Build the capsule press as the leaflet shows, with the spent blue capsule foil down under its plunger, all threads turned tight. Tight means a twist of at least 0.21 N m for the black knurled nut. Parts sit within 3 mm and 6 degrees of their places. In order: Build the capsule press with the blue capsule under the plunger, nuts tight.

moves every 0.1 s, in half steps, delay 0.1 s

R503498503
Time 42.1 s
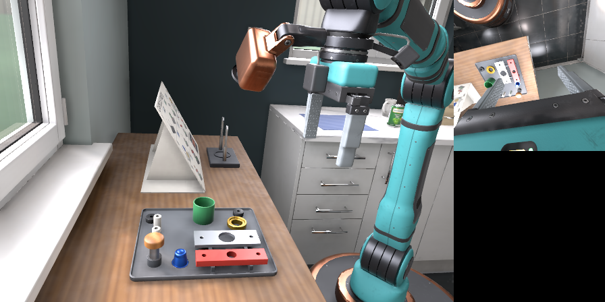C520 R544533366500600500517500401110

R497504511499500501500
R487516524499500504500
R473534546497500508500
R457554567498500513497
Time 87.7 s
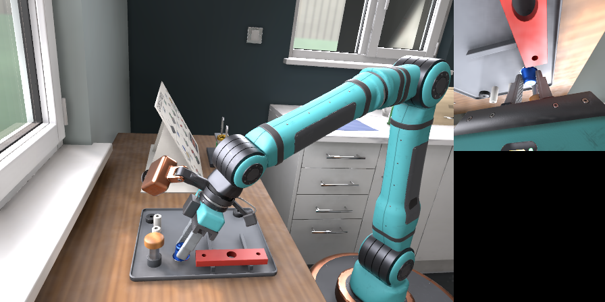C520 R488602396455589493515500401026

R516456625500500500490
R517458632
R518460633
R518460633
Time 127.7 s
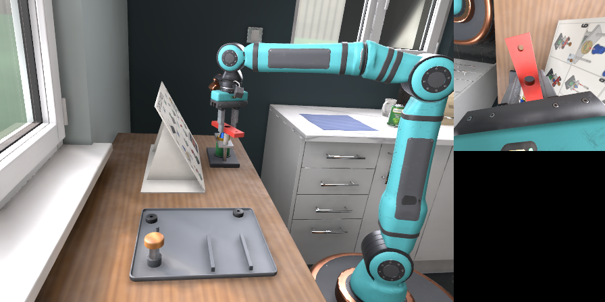C520 R508570511500600499411500454035

R493466633501540501500
R494474631501540501500
R496496616501534499500
R496520596501528499500
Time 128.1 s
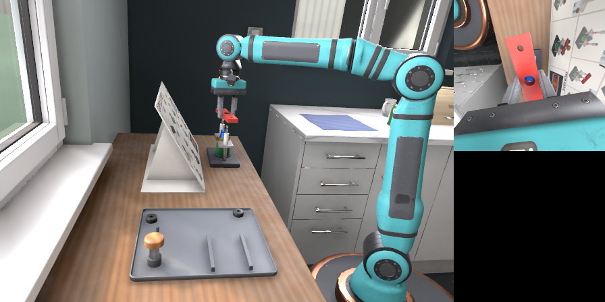C520 R507565533500600499403499475035

R498534561501518499500
R500536531
R501522510
hold
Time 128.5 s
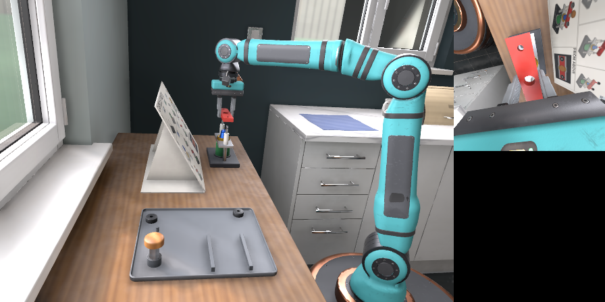C520 R506571543500600499401500485035

hold
hold
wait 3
R503496494
hold
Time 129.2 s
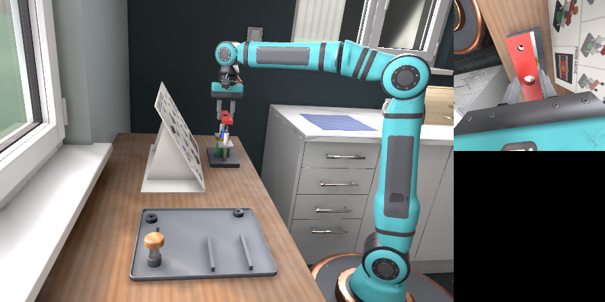C520 R506572543500600500401500485035

hold
hold
hold
R503504497
R503510497
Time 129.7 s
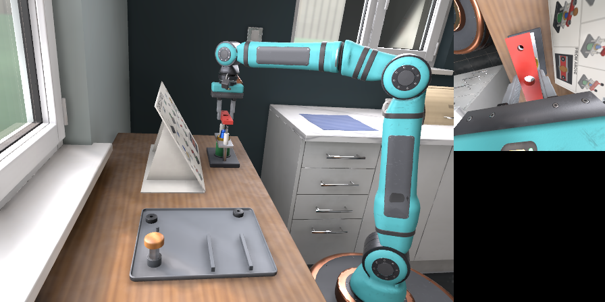C520 R506572543500600500401500485035

R503514497
R503514500
R503514500
R501516499
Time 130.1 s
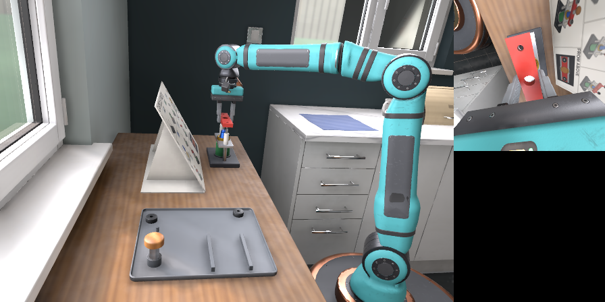C520 R506575543500600500401500485035

R503516497
R503514497
hold
hold
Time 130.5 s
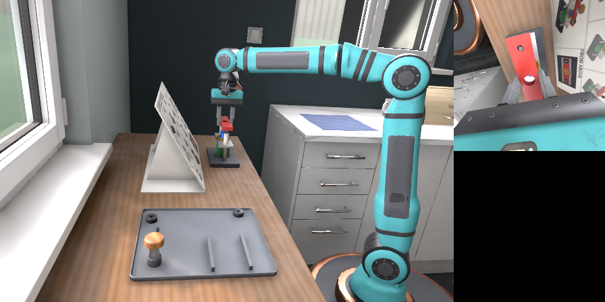C520 R506577543500600500401500485035

hold
R501496499
R501492499
R501490499
R501488499
R503492500
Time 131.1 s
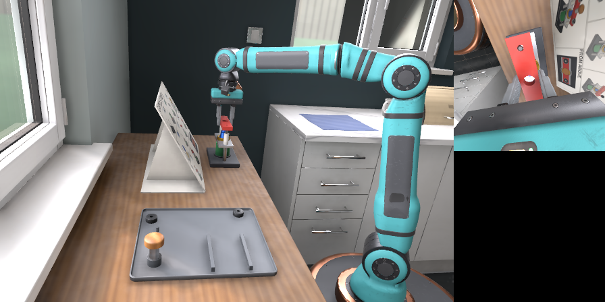C520 R506577543500600500401500485035

R503498500
R501504499
R503508497
hold
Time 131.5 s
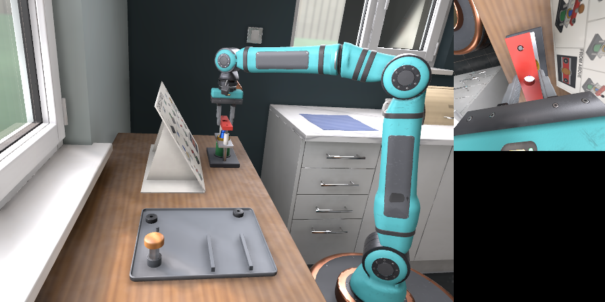C520 R506577543500600500401500485035

hold
hold
hold
R501504499
R501510499
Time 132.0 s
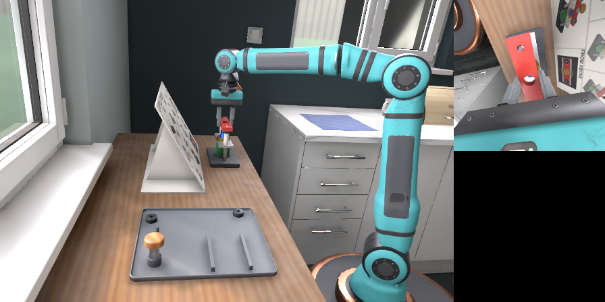C520 R506578543500600500401500485035

R501514499
R503512497
hold
hold
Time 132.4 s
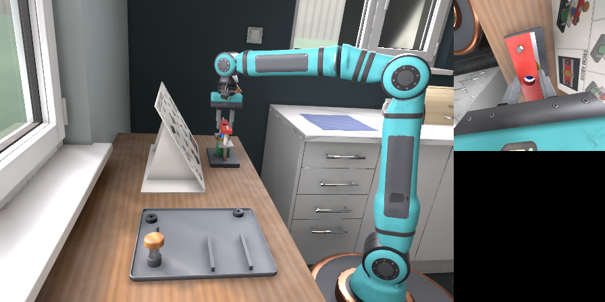C520 R506581543500600500401500485035

hold
R501498499500500500511
hold
hold
hold
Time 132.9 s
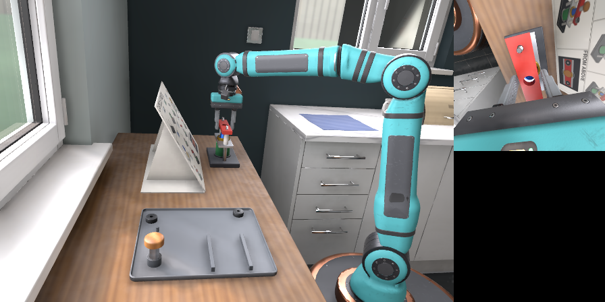C520 R506581543500600500401500485046

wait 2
R503478497
R504460493
R507438470
R510434442
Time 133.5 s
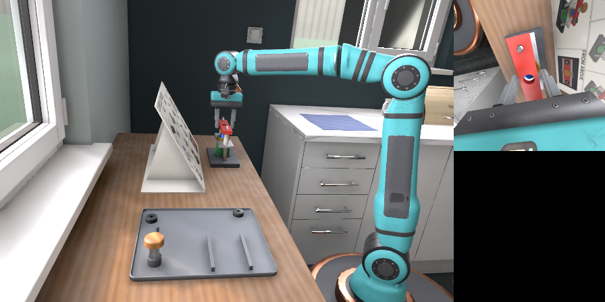C520 R506577542500600500401500485046

R514456408
R518490387501498501500
R520518374
R520530372
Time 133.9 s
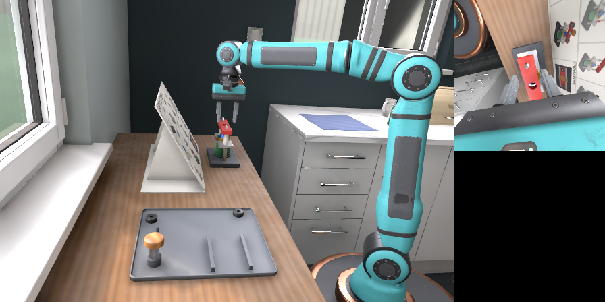C520 R508572527500600500401500485046

R518536370500498500500
R518540370
R518540370497496500500
R520540372
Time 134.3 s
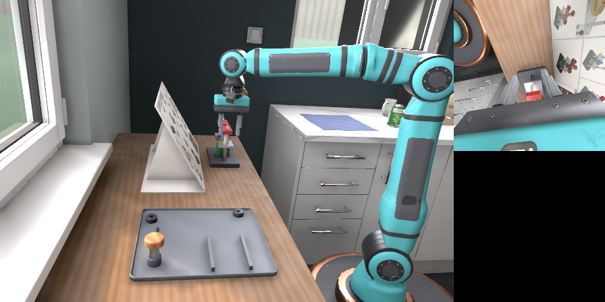C520 R511579503500600501401500483046

R520540372
R520540372499498501500
R521540370
R520540372500498500497
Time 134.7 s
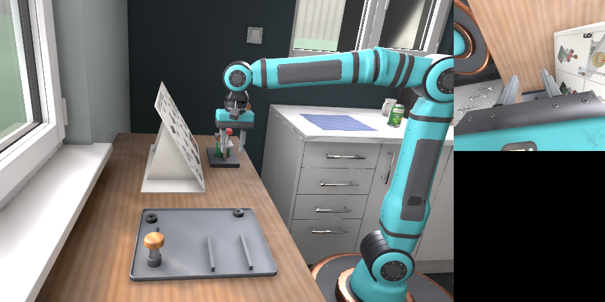C520 R514585484500600501402500482046

R518540370
R518540370497498500500
R518542370497498500500
R518544376
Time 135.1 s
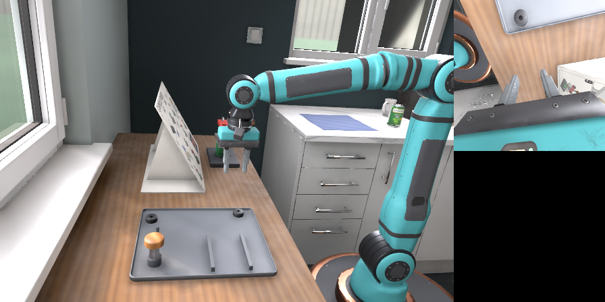C520 R516592462500600501402500481043

R517548388499498501500
R514552408
R512548438
R507540465
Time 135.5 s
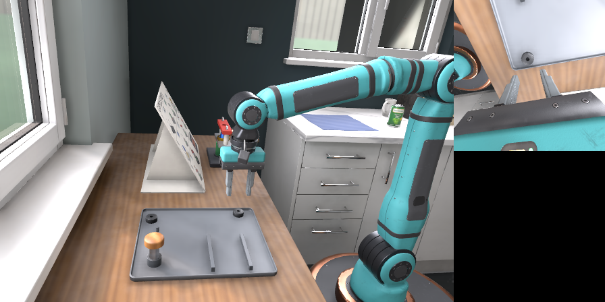C520 R519601443500600501402500480043

R503526486
hold
hold
hold
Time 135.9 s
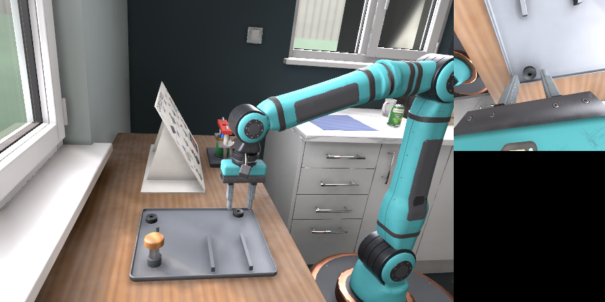C520 R519605441500600500402500480043

hold
hold
hold
R501498501
R500498503
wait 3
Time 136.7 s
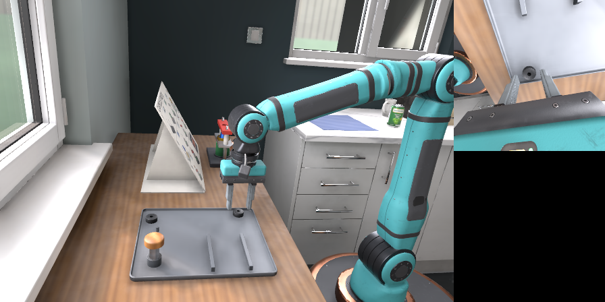C520 R519605441500600500402500480043

R503508500
R503520500
R503526500
R503524500
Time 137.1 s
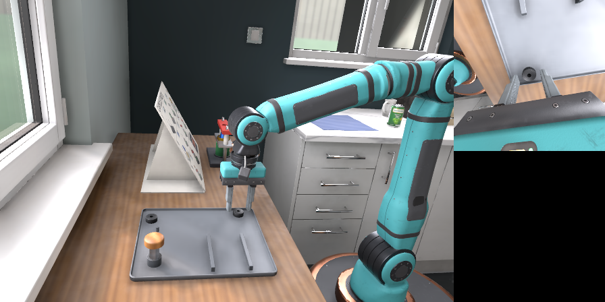C520 R519608441500600500402500480043

R503516500
R500506500500498500500
R500500500
hold
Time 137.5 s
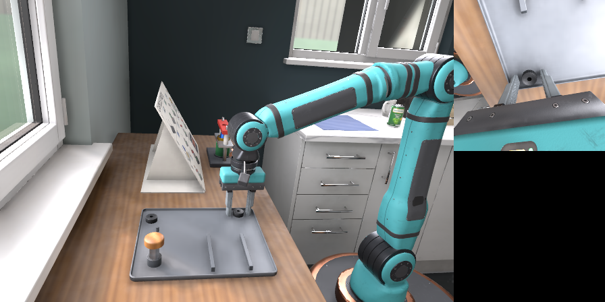C520 R519610441500600500402500479043

hold
R503498500500500500460
R501498501500500500460
R501498501500500500469
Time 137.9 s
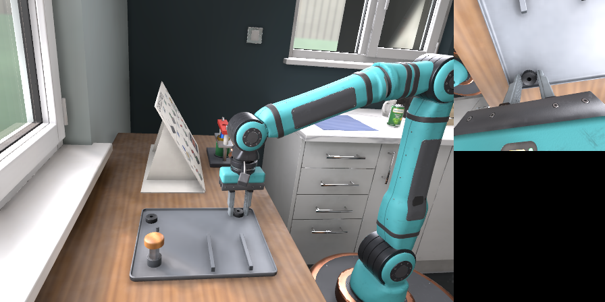C520 R519610441500600500402500479028

hold
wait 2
R501482504500498500500
R501466513500492500500
R498454530500480500500
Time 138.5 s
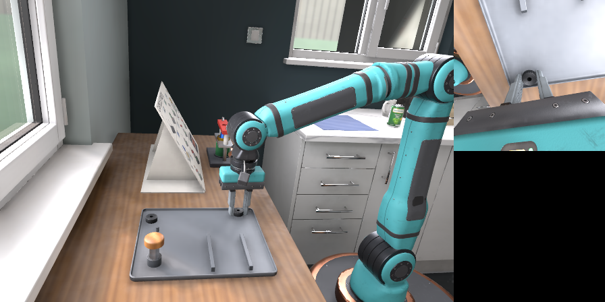C520 R519608442500600500402500478028

R497454548500466500500
R494456562500458500500
R492460566500454500500
R492462569500452500500
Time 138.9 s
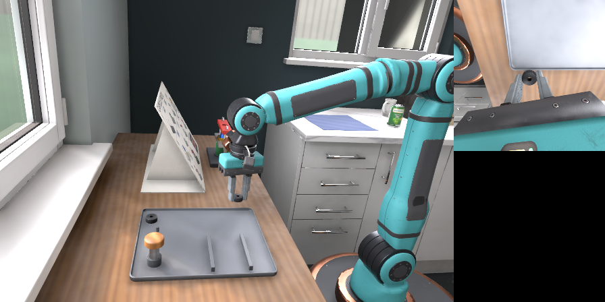C520 R518601451500600500410500457028

R494466568500452500500
R492466569501452501500
R492466569501452501500
R494466568501452501500
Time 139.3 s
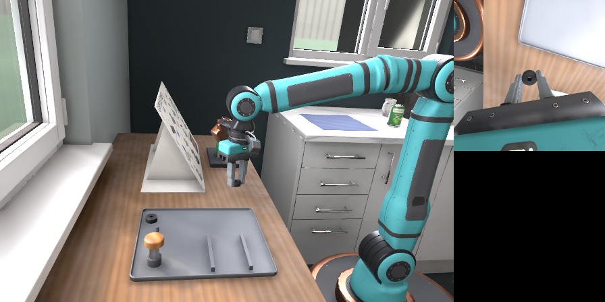C520 R516595463500600500425500433028

R494466568500452500500
R494466568500452500500
R492466569500452500500
R494466568501452501500
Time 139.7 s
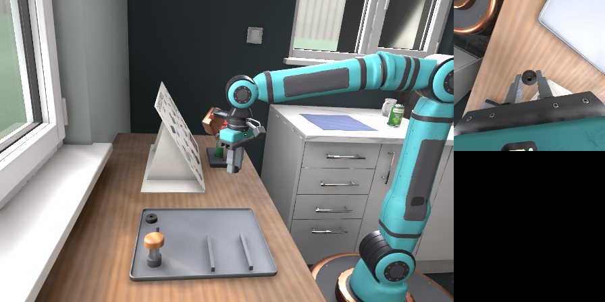C520 R515590474500600499447500415028

R494466568501454501500
R494466568501454501500
R494468568500452500500
R492466569500452500500
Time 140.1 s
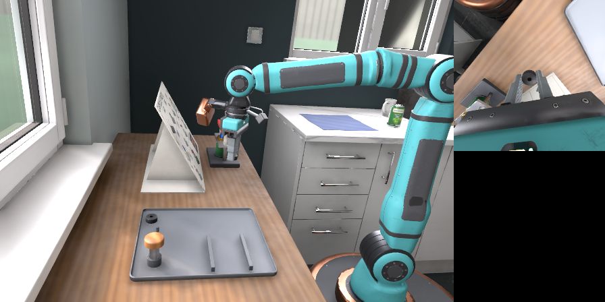C520 R514584485500600499473499404028

R494466568500452500500
R494466568501452501500
R494466568501452501500
R494468568503452500500
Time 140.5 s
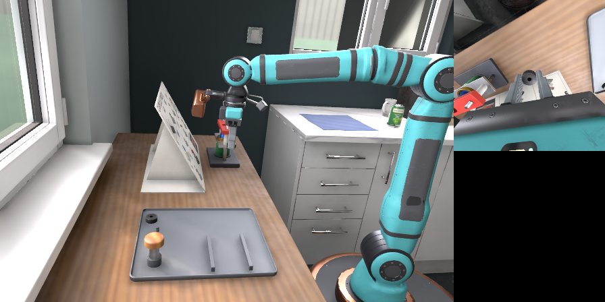C520 R512579497500600499501499400028

R492466566501452499500
R494466568500452500500
R494466568500452500500
R494468568500452500500
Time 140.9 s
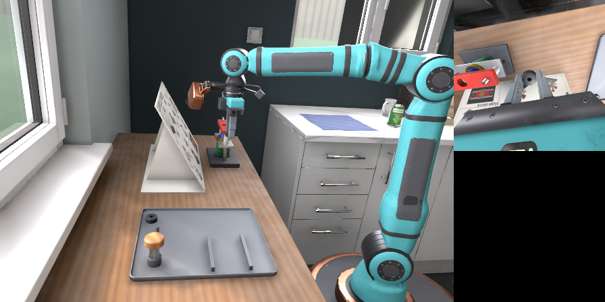C520 R511574509500600499529499404028

R494468568500452500500
R492470566500454500500
R494472565501454501500
R495482561503456500500
